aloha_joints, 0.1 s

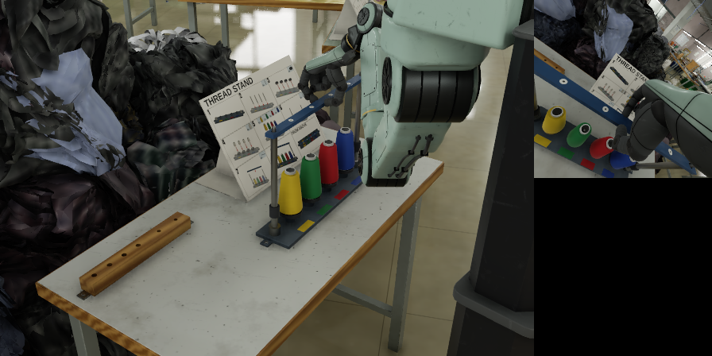R joints 48 39 96 31 -108 -38, 575 -377 1043, 1 0 -100, 99 12 1, 9, tips 23 36 129, 24 74 131, 8 54 76, -14 52 67. Torso joints 638. Camera -336 761 1695, 60 -62 -51, -72 -69 -1
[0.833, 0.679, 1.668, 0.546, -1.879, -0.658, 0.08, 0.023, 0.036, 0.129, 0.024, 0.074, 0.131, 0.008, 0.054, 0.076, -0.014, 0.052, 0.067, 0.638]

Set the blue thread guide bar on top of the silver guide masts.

[0.833, 0.681, 1.667, 0.546, -1.881, -0.657, 0.06, 0.023, 0.036, 0.129, 0.024, 0.073, 0.130, 0.008, 0.054, 0.076, -0.014, 0.052, 0.067, 0.638]
